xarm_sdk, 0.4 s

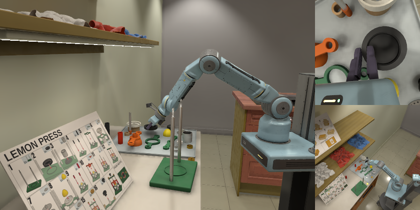R 689 -214 54, 59 -26 -76, -41 -91 -1, 11. Base. Camera 733 1178 495, -6 -97 -22, -100 6 1
arm.set_servo_cartesian([689.4, -213.7, 54.5, -179.5, -40.1, -24.4])
arm.set_gripper_position(131)
base.move(0.0, 0.0, 0.0)

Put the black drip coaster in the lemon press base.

arm.set_servo_cartesian([650.0, -136.3, 70.9, -179.4, -40.0, -16.6])
arm.set_gripper_position(90)
